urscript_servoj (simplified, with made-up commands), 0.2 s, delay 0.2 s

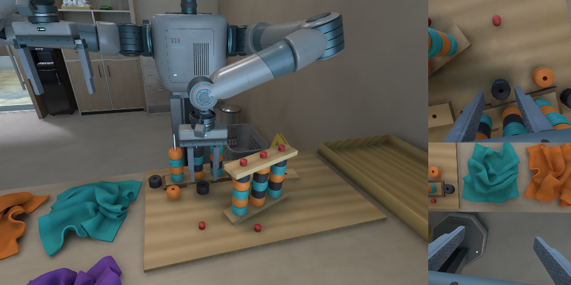R joints 104 68 -77 126 -70 107 -118, 434 -358 312, 0 0 -100, 0 -100 0, 128. L joints 98 16 -113 104 -87 69 -94, 549 20 71, 0 0 -100, 1 -100 0, 56. Torso joints 693. Base. Camera 1102 -14 495, -87 10 -48, 11 99 2
right: servoj([1.8215, 1.1819, -1.3492, 2.2052, -1.2152, 1.8712, -2.0531])
right: rq_move(0)
left: servoj([1.7116, 0.2846, -1.9661, 1.8135, -1.5250, 1.1960, -1.6424])
left: rq_move(143)
set_torso([0.693])
set_base([0.000, 0.000, 0.0000])

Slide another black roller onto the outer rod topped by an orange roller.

right: servoj([1.8202, 1.1815, -1.3500, 2.2050, -1.2166, 1.8702, -2.0533])
left: servoj([1.6884, 0.2744, -1.9780, 1.7987, -1.5467, 1.1835, -1.6398])
set_base([0.000, 0.000, -0.0003])
